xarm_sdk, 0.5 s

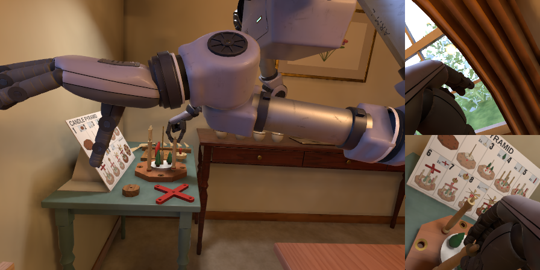R 286 -371 177, 3 0 -100, 99 -16 3, 11, tips 15 35 124, 22 62 125, 5 60 125, -12 43 56, -28 40 51. L 388 334 342, 61 -1 -79, -77 -26 -58, 96, tips 15 12 123, 26 -105 124, 5 -106 125, -16 -106 122, -40 -102 103. Base. Camera 225 601 406, -6 -98 -20, -100 4 7
right.set_servo_cartesian([286.3, -370.6, 177.1, 178.1, -0.5, 80.6])
right.set_gripper_position(98)
right.move_thumb(14.5, 34.8, 124.0)
right.move_index(21.8, 62.1, 124.9)
right.move_middle(5.0, 59.5, 124.8)
right.move_ring(-11.8, 43.1, 55.9)
right.move_little(-27.7, 40.0, 50.8)
left.set_servo_cartesian([388.3, 333.5, 341.9, -143.6, -9.7, -78.3])
left.set_gripper_position(850)
left.move_thumb(15.0, 12.0, 123.1)
left.move_index(25.9, -105.4, 124.4)
left.move_middle(5.0, -106.2, 125.3)
left.move_ring(-16.1, -106.3, 121.7)
left.move_little(-39.7, -102.0, 103.2)
base.move(0.0, 0.0, 0.0)

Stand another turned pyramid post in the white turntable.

right.set_servo_cartesian([286.6, -370.4, 164.4, 178.1, -0.6, 80.5])
right.set_gripper_position(0)
right.move_thumb(16.7, 48.1, 119.5)
right.move_index(20.8, 54.5, 122.4)
right.move_middle(5.0, 54.1, 122.5)
right.move_ring(-11.6, 42.3, 55.5)
right.move_little(-27.5, 40.1, 50.8)
left.set_servo_cartesian([388.3, 333.4, 341.9, -143.6, -9.7, -78.3])
